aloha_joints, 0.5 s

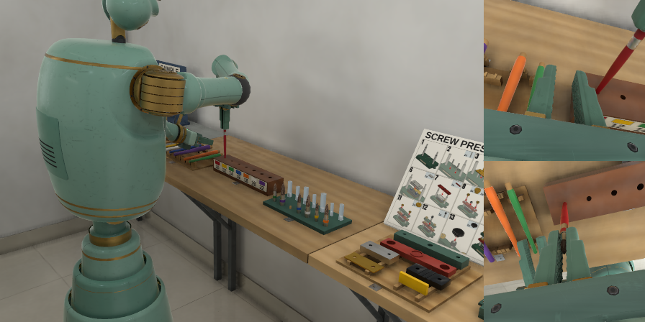R joints 88 -13 -78 55 115 -117 -75, 506 105 176, 0 0 -100, 1 -100 0, 6. L joints 51 46 -89 128 6 -100 -56, 470 164 107, 93 1 -37, 1 -100 0, 20. Torso joints 324. Base. Camera -523 -1304 647, 58 74 -33, 79 -62 1
[0.883, 0.798, -1.557, 2.240, 0.105, -1.753, -0.980, 0.18, 1.544, -0.220, -1.370, 0.954, 1.999, -2.050, -1.315, 0.06, 0.324, 0.000, 0.000, 0.000]

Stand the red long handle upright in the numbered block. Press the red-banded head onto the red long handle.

[0.881, 0.799, -1.557, 2.244, 0.105, -1.757, -0.980, 0.18, 1.547, -0.220, -1.369, 0.955, 2.007, -2.057, -1.309, 0.00, 0.323, 0.000, 0.000, 0.000]
